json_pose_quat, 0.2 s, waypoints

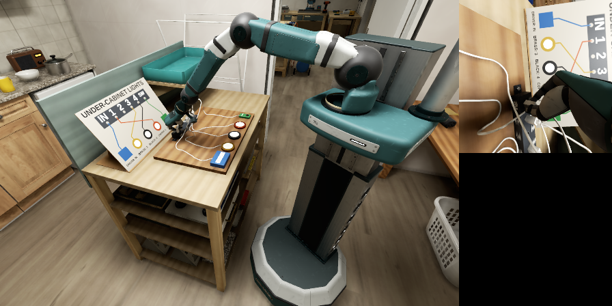R 363 -635 69, -32 -37 -87, 89 -44 -13, 0, tips 17 36 124, 16 57 125, 7 45 63. Base. Camera 696 269 644, -46 -63 -62, -80 60 -2
{"arm": {"position": [0.363, -0.635, 0.069], "rotation": [0.073, 0.813, 0.524, -0.241], "gripper": 0.000, "thumb": [0.017, 0.036, 0.124], "index": [0.016, 0.057, 0.125], "middle": [0.007, 0.045, 0.063]}, "base": [0.000, 0.000, 0.000]}

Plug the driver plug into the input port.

{"arm": {"position": [0.360, -0.634, 0.062], "rotation": [0.071, 0.813, 0.525, -0.242], "thumb": [0.019, 0.057, 0.115], "index": [0.020, 0.035, 0.115], "middle": [0.007, 0.045, 0.062]}}
